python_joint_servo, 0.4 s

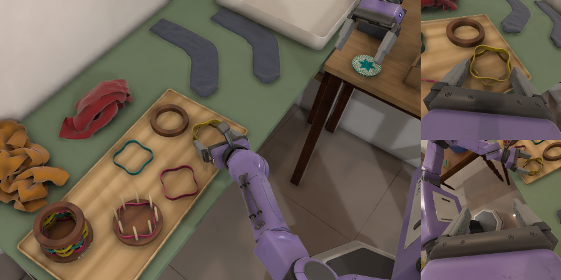R joints 145 81 75 110 115 102 -50, 384 -236 1091, 12 75 -65, 90 -36 -25, 94. L joints 112 27 59 93 58 22 48, 649 -15 838, 63 -56 -55, -67 -75 0, 94. Torso joints 561. Camera 419 622 1796, 21 -54 -82, -91 -41 4
right.servo_j([2.531, 1.407, 1.306, 1.915, 2.013, 1.785, -0.874])
right.gripper.move(0.094)
left.servo_j([1.953, 0.464, 1.026, 1.630, 1.012, 0.377, 0.836])
left.gripper.move(0.094)
torso.move(0.561)

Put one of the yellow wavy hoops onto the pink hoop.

left.servo_j([1.952, 0.464, 1.026, 1.628, 1.015, 0.375, 0.835])
left.gripper.move(0.079)
